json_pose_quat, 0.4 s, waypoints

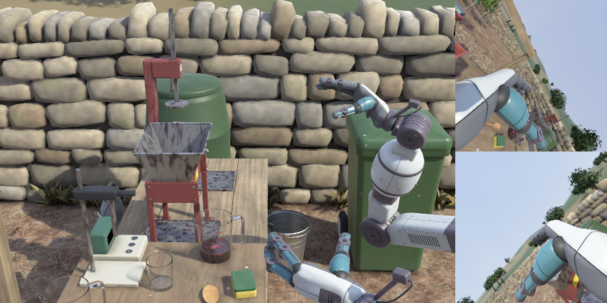R 608 -424 540, 97 25 9, 19 -90 38, 119, tips 21 -14 152, 30 130 154, 6 130 155. L 706 158 429, 10 -99 13, -99 -11 -1, 119, tips 21 13 152, 30 -130 154, 6 -130 154. Camera 786 1071 1012, 8 -92 -39, -100 -7 -3
{"right": {"position": [0.608, -0.424, 0.540], "rotation": [0.054, 0.640, 0.213, 0.736], "gripper": 0.119, "thumb": [0.021, -0.014, 0.152], "index": [0.030, 0.130, 0.154], "middle": [0.006, 0.130, 0.155]}, "left": {"position": [0.706, 0.158, 0.429], "rotation": [0.500, 0.489, -0.444, 0.560], "gripper": 0.119, "thumb": [0.021, 0.013, 0.152], "index": [0.030, -0.130, 0.154], "middle": [0.006, -0.130, 0.154]}}

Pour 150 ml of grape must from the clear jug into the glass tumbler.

{"right": {"position": [0.652, -0.441, 0.492], "rotation": [0.055, 0.637, 0.214, 0.738]}, "left": {"position": [0.707, 0.158, 0.429]}}
